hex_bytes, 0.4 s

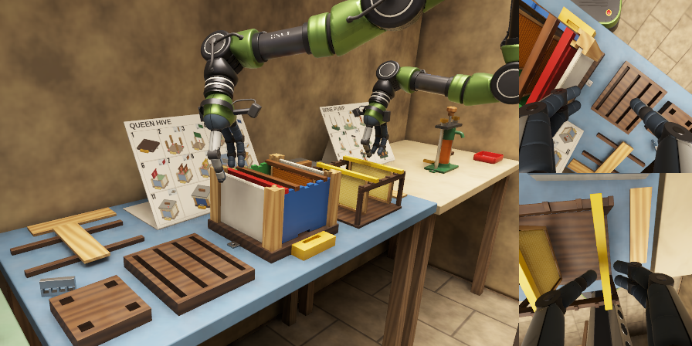R 370 287 1213, 6 100 6, 73 -9 68, 23, tips 0 -21 145, 12 20 146, -12 20 146. L -57 233 794, 17 99 2, -28 7 -96, 70, tips 0 44 145, 12 -43 147, -12 -43 147. Base. Camera 455, 1 29 96, 100 -3 0

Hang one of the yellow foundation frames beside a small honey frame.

7FE7EB8EF800800800D13800800800800800800800800800800800800800800800716800800800800800800800800800800800800
